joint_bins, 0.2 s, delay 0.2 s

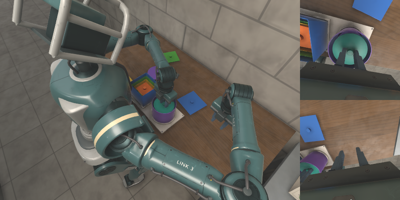R joints 109 62 -107 110 -82 87 38, 426 -291 177, -1 0 -100, 13 -99 0, 37. L joints 84 5 -89 110 -96 93 -67, 304 -59 119, 0 0 -100, 15 -99 0, 24. Torso joints 376. Base. Camera 30 -425 811, 26 50 -83, 87 -49 -2

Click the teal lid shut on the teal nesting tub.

128 128 128 127 128 128 128 86 125 129 125 127 124 125 127 56 128 128 128 128
